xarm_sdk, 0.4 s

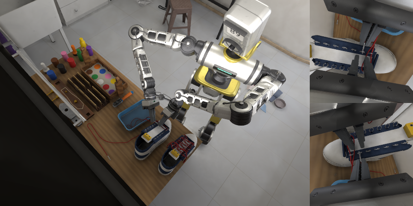R 412 -228 863, 60 50 -63, 78 -18 61, 3. L 413 -175 875, 57 -20 -80, -78 18 -60, 15. Base. Camera 823 -51 1859, -45 -19 -87, -48 88 5
right.set_servo_cartesian([411.7, -228.0, 863.5, 135.9, -29.4, 102.7])
right.set_gripper_position(24)
left.set_servo_cartesian([413.4, -175.1, 875.2, -142.9, -2.9, -105.3])
left.set_gripper_position(117)
base.move(0.0, 0.0, 0.0)

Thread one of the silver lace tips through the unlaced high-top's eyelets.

right.set_servo_cartesian([414.0, -216.8, 864.9, 135.8, -29.5, 102.7])
right.set_gripper_position(1)
left.set_servo_cartesian([417.8, -175.8, 870.5, -142.8, -2.9, -105.2])
